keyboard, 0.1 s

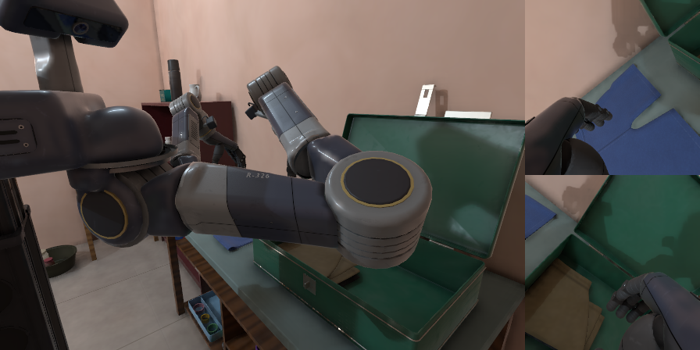R 90 207 589, -4 100 -3, 82 5 58, 46, tips 15 16 124, 21 78 125, 4 77 125, -13 78 122, -28 80 109. L -118 235 859, 0 100 0, -81 0 -59, 96, tips 15 12 123, 21 -106 124, 4 -106 125, -13 -107 122, -28 -104 102. Base. Camera 450, -1 28 96, 100 3 0

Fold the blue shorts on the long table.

R> s1 x1 L> s1 B 2 10 0.0
